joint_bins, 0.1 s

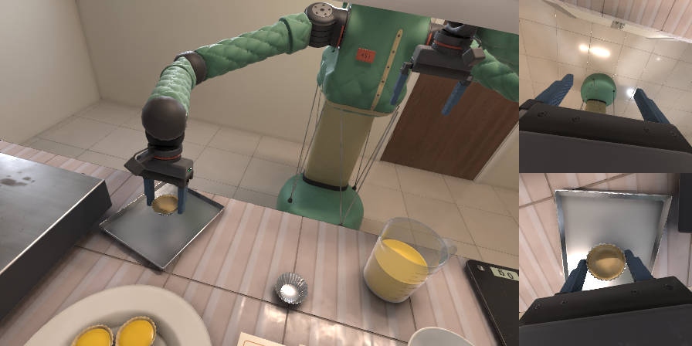R joints 63 51 -56 81 67 -90 23, 920 -482 57, 18 0 -98, 0 -100 0, 67. L joints 86 32 -65 116 96 -112 84, 640 43 304, 0 0 -100, 0 -100 0, 110. Torso joints 576. Camera 1336 -211 540, -78 -12 -62, -23 97 11

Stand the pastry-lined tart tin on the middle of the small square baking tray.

128 128 128 127 128 129 127 150 128 128 128 128 128 128 128 255 128
